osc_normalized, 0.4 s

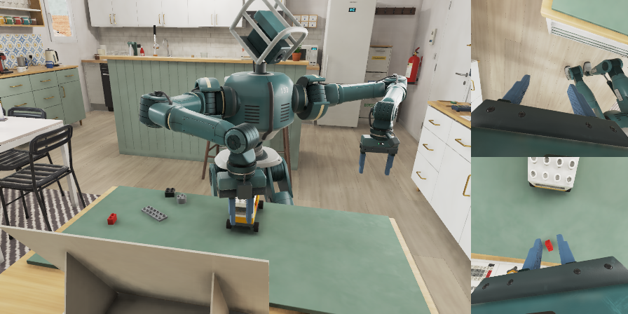R 546 -230 118, 0 0 -100, 10 99 0, 30. L 359 310 108, -1 1 -100, -44 -90 0, 75. Base. Camera 1192 -432 546, -89 26 -36, 27 96 1

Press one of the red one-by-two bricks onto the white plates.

[0.305, -0.113, -0.217, -0.013, 0.012, 0.269, 0.46, 0.000, 0.000, 0.000, 0.000, 0.000, 0.000, -0.36, 0.000, 0.000, 0.000]
